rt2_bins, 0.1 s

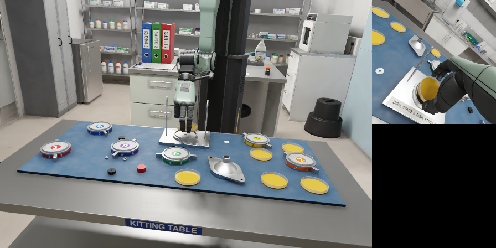R 462 180 83, 0 0 -100, 87 49 0, 75, tips 20 9 149, 30 103 150, 8 102 149, -14 50 71. Base. Camera 1317 778 510, -75 -53 -38, -59 81 4

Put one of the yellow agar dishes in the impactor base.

0 128 128 128 128 128 128 122 128 128 128 128 128 128 128 128 128 128 128 128 128 128 128
